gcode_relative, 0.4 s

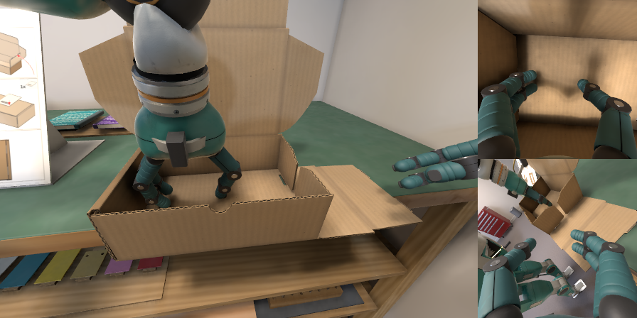R 337 -256 930, 29 85 -44, 68 -51 -53, 55, tips 0 -42 146, 12 28 147, -12 31 147. L 418 17 872, 28 3 -96, -3 -100 -4, 64, tips 0 41 146, 12 -40 147, -12 -40 147. Base. Head -9 30. Camera 196 -15 1051, 86 -14 -50, -16 -99 0

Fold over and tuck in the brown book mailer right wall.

T1 G91 G1 X-16.1 Y-4.3 Z-10.6 A3.7 B10.2 C-8.5 S33.1
T1 M100 (thumb) 0.0 10.0 0.1
T1 M100 (index) 0.0 -1.0 0.0
T1 M100 (middle) 0.0 -3.2 0.1
T2 G91 G1 X0.0 Y0.0 Z0.0 A0.0 B0.0 C0.0 S65.4
T2 M100 (middle) 0.0 -1.3 0.2
